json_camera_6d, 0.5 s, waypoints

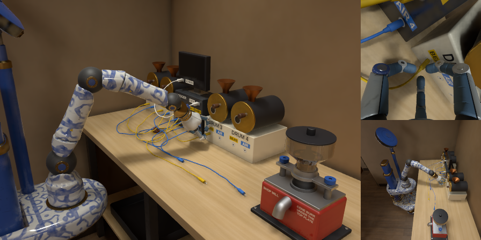R 109 64 1436, 56 55 62, 78 -10 -61, 22, tips 0 -19 133, 17 9 132, -16 9 132. Base. Camera 599, -1 -94 -34
{"arm": {"position": [0.109, 0.064, 1.436], "rotation": [0.271, -0.832, 0.483, 0.783, -0.102, -0.614], "gripper": 0.022, "thumb": [0.000, -0.019, 0.133], "index": [0.017, 0.009, 0.132], "middle": [-0.016, 0.009, 0.132]}, "base": [0.000, 0.000, 0.000]}

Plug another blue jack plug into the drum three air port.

{"arm": {"position": [0.056, 0.050, 1.386], "rotation": [0.297, -0.827, 0.477, 0.766, -0.091, -0.636], "gripper": 0.030, "thumb": [0.000, -0.023, 0.133], "index": [0.020, 0.012, 0.132], "middle": [-0.020, 0.011, 0.132]}, "base": [0.000, 0.000, 0.000]}
